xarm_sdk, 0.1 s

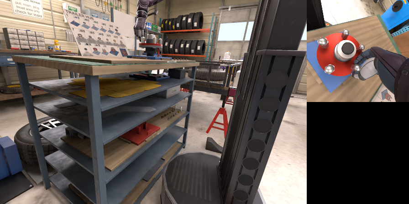R 493 -176 985, 3 -37 -93, -8 92 -37, 20, tips 12 22 104, 20 56 105, 6 55 106, -8 34 55, -18 33 50. Base. Camera 126 707 891, 29 -91 -30, -95 -32 5
arm.set_servo_cartesian([493.5, -176.3, 984.7, -158.0, -0.3, -175.4])
arm.set_gripper_position(216)
arm.move_thumb(12.4, 22.4, 104.2)
arm.move_index(19.7, 55.6, 105.3)
arm.move_middle(5.6, 55.2, 105.6)
arm.move_ring(-8.3, 33.9, 55.4)
arm.move_little(-17.9, 32.6, 49.8)
base.move(0.0, 0.0, 0.0)

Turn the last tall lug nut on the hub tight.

arm.set_servo_cartesian([493.6, -176.9, 985.3, -158.0, -0.2, -158.8])
arm.set_gripper_position(191)
arm.move_thumb(13.4, 25.2, 103.2)
arm.move_index(19.7, 54.1, 105.2)
arm.move_middle(5.6, 53.0, 104.1)
arm.move_ring(-8.3, 33.9, 54.8)
arm.move_little(-17.7, 32.6, 49.5)
base.move(-0.1, 0.1, 0.0)
